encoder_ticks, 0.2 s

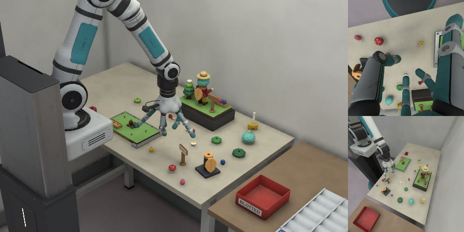R joints 19 16 133 0 31 -43, 417 -124 129, 0 0 -100, 91 41 0, 48, tips 0 -32 147, 110 -36 132, 19 26 147, -19 26 147, -113 -36 129. Torso joints 710. Base. Camera -803 -1252 1176, 64 57 -51, 67 -74 2
2267,2228,3559,2047,2404,1555,48,0,-32,147,110,-36,132,19,26,147,-19,26,147,-113,-36,129,710,0,0,2048

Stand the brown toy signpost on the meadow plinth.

2317,2245,3534,2047,2413,1693,48,0,-32,147,114,-37,128,19,26,147,-19,26,147,-113,-36,129,710,0,0,2048
